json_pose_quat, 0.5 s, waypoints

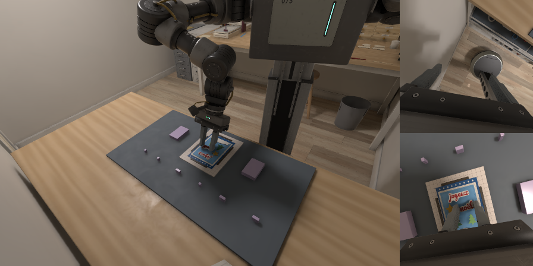R 508 -221 35, 34 -10 -93, -28 -96 0, 33. L 306 429 276, 0 0 -100, 0 -100 0, 110. Camera 976 -5 516, -69 -35 -64, -40 91 -8
{"right": {"position": [0.508, -0.221, 0.035], "rotation": [0.026, 0.973, -0.141, 0.180], "gripper": 0.033}, "left": {"position": [0.306, 0.429, 0.276], "rotation": [0.001, -1.000, 0.001, 0.000], "gripper": 0.110}}

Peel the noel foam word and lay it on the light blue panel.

{"right": {"position": [0.506, -0.222, 0.029], "rotation": [0.030, 0.970, -0.162, 0.179], "gripper": 0.037}, "left": {"position": [0.306, 0.428, 0.276]}}
